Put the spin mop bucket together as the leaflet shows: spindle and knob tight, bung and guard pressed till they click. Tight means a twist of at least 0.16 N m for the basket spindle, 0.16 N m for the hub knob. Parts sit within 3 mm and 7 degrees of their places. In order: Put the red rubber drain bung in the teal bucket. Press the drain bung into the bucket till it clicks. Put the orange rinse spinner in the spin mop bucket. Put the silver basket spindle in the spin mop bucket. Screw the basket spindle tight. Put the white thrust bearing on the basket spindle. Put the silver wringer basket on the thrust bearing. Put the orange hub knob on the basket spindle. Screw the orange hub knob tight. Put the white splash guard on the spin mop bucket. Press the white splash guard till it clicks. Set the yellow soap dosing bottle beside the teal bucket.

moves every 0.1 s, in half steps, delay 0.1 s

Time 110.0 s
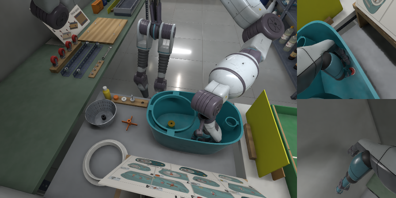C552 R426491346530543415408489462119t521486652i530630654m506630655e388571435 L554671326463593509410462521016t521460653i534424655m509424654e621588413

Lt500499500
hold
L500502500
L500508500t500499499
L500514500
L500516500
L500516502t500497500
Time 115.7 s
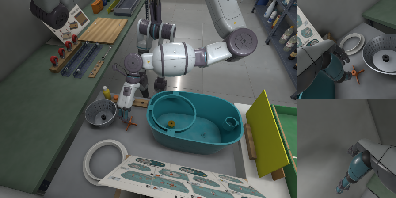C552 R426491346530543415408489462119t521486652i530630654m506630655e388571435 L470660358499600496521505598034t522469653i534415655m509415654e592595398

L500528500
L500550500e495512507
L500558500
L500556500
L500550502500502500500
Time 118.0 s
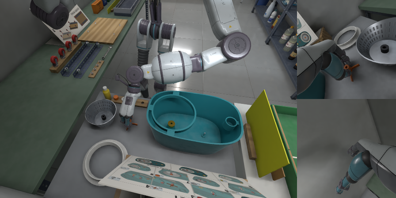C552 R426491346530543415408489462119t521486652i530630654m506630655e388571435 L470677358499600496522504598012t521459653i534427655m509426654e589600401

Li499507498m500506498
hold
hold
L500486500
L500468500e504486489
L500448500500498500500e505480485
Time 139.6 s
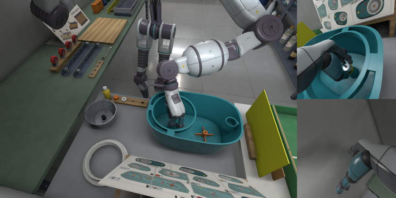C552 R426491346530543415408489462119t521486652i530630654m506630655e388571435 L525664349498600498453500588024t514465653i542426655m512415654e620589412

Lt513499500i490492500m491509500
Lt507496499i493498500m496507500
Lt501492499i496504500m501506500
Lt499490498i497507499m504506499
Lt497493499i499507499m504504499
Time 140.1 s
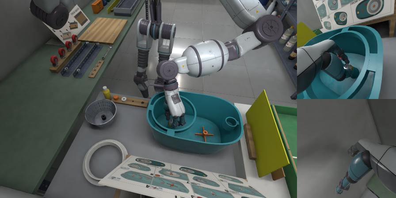C552 R426491346530543415408489462119t521486652i530630654m506630655e388571435 L525664349498600498453500588018t528461653i529419655m503427654e620589412

Lt496494499m503502499
Lt495494499i502507499m503501499
Lt494494499i503507499m503500499
Lt493493498i504508498m504500498
Lt492492498i504509498m505500498
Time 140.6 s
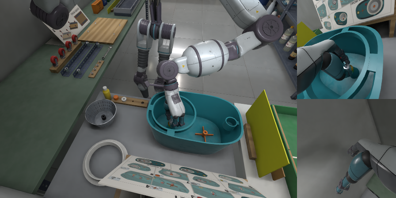C552 R426491346530543415408489462119t521486652i530630654m506630655e388571435 L525664349498600498453500588019t524462654i532421656m507423655e620589412

Lt492492498i503510499m506501498
Lt493491498i502510499m505502498
Lt495491498
Lt496499500i502503500m502500500
Lt497502500i504500500m500497500
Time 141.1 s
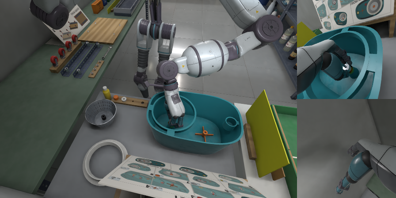C552 R426491346530543415408489462119t521486652i530630654m506630655e388571435 L525664349498600498453500588017t513461653i539429655m515418654e620589412

Lt498503500i505499500m500496500
Lt502504499i502496499m496498499
Lt508504500i496492500m492502500
Lt514502500i491489500m488507500
Lt515500500i489490500m489509500
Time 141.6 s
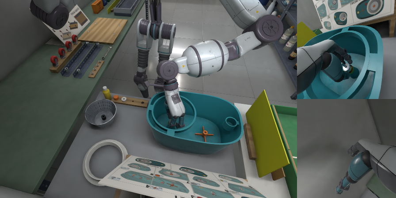C552 R426491346530543415408489462119t521486652i530630654m506630655e388571435 L525664349498600498453500588025t517466653i540423655m509416654e620589412

Lt510497500i492496500
Lt503494499i495502500m500506499
Lt499491499i497507500m503506499
Lt498491499i498507499m504506499
Lt497493499i499506499m503503499
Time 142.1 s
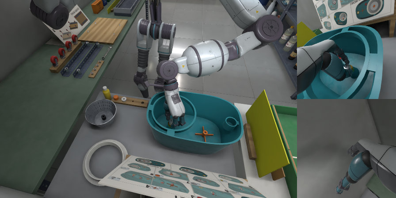C552 R426491346530543415408489462119t521486652i530630654m506630655e388571435 L525664349498600498453500588017t528461653i529420656m503427654e620589412

Lt496494499i501506499m503501499
Lt494494499i503507499m503500499
Lt493494498i504508498m504500498
Lt492493498i504509498m505500498
Lt492492498i503510499m506501499
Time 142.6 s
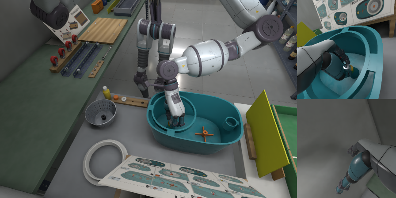C552 R426491346530543415408489462119t521486652i530630654m506630655e388571435 L525664349498600499453500588019t522462654i534423655m509422654e620589412

Lt493491498i502510499m505501499
Lt495491498i501509499m504502499
Lt497490498i500508498
Lt496500499i503501499m501498499
Lt496503500i505499500m500496499
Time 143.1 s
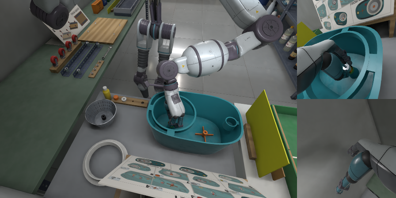C552 R426491346530543415408489462119t521486652i530630654m506630655e388571435 L525664349498600498453500588017t514461653i539429655m515418655e620589412

Lt499504500i504497500m498497499
Lt505504500i499494500m493500500
Lt512503500i493491500m489505500
Lt516501500i489490500m488509500
Lt512499500i490493500m492508500
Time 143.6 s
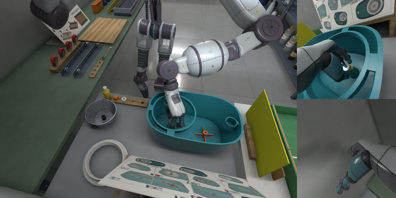C552 R426491346530543415408489462119t521486652i530630654m506630655e388571435 L525664349498600498453500588026t522466653i536420655m504420654e620589412

Lt506495500i494499500m497507500
Lt501491499i497505499m502506499
Lt499490499i498507499m504506499
Lt497493499i499507499m504503499
Lt496494498m503502499
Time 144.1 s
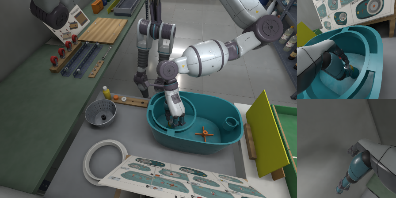C552 R426491346530543415408489462119t521486652i530630654m506630655e388571435 L525664349498600498453500588017t528461654i529420655m504427654e620589412

Lt495494498i502507499m503501499
Lt493494498i503508499m503500499
Lt493493499i504509499m505500499
Lt492492498i504509498m505500498
L500502500t493491498i503509498m506501498
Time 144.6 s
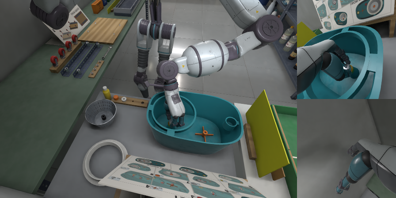C552 R426491346530543415408489462119t521486652i530630654m506630655e388571435 L525664349498600498453500588019t520462654i535424656m510421655e620589412

Lt494491498i502509498m505502498
Lt496491498i501508499m503503499
Lt496499499i502503500m502499499
Lt497502500i504500500m500497499
Lt497503500i504498500m499496499
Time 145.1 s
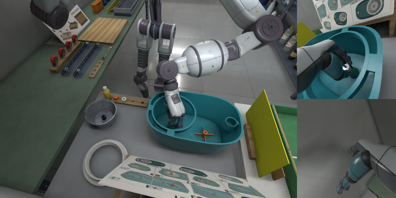C552 R426491346530543415408489462119t521486652i530630654m506630655e388571435 L525664349498600498453500588018t513462653i540429655m516418654e620589412

Lt502504500i501495500m495499500
Lt509504500i495491500m490503500
Lt515502500i490489500m487507500
Lt515500500i490491500m489508500
Lt509496500i493497500m495507500
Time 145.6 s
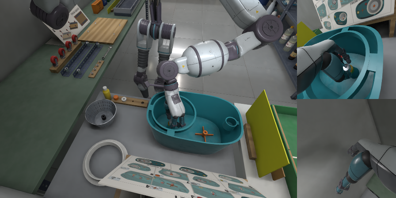C552 R426491346530543415408489462119t521486652i530630654m506630655e388571435 L525664349498600498453500588026t525466653i533417655m502421654e620589412

Lt502493499i496503499m501507499
Lt499490498i497507499m504506499
Lt496492498i498507499m504504499
Lt496493499i500506500m503502500
Lt495494499i501506499m503501499
